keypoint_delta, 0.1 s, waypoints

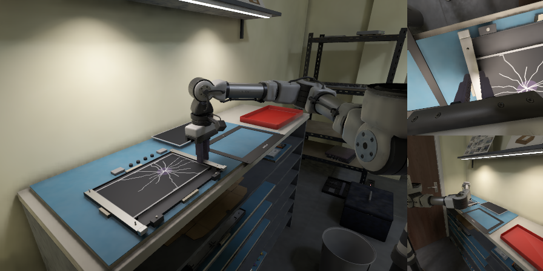R -9 335 663, 0 100 0, -61 0 -79, 19. Base. Camera 376, -1 36 93, 100 2 0

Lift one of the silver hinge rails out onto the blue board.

R500489500497499495504499505 B500500500
